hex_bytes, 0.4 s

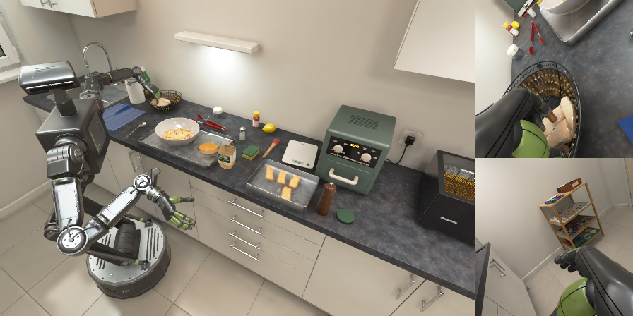R -173 801 649, 89 43 14, 16 0 -99, 96, tips 15 -12 123, 21 106 124, 4 106 126, -13 107 121, -27 101 104. L -593 855 1685, 2 99 12, -91 -3 40, 23, tips 15 -20 125, 15 -73 125, 6 -43 74, -10 -40 66, -21 -39 60. Base. Camera 911, 0 63 77, 100 -1 0

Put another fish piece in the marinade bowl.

8008008008008008000008008008008008008008008008008008008008008008008137EB8445E57D98D9EEE7F37417F580D8947F98008008008008007F27FD8007F2800800800
